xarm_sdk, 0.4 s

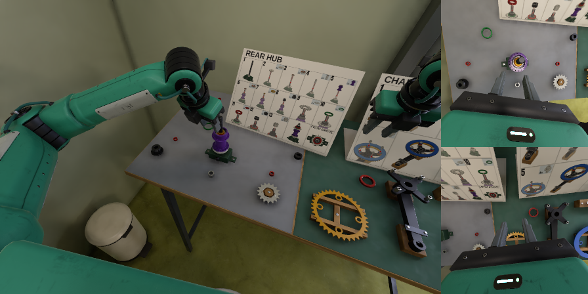R 584 -303 217, 33 -4 -94, -10 -100 1, 33. L 563 136 179, 34 -14 -93, -40 -92 0, 38. Base. Camera 134 15 558, 67 14 -73, 20 -98 0
right.set_servo_cartesian([584.1, -303.4, 217.4, 179.6, -19.3, -5.4])
right.set_gripper_position(255)
left.set_servo_cartesian([563.4, 135.6, 178.6, -179.9, -21.6, -23.4])
left.set_gripper_position(296)
base.move(0.0, 0.0, 0.0)

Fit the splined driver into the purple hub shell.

right.set_servo_cartesian([584.0, -302.4, 217.8, 179.6, -19.3, -5.4])
left.set_servo_cartesian([495.6, 204.2, 159.4, -179.9, -20.7, -22.0])
left.set_gripper_position(358)
base.move(0.0, 0.1, 0.0)
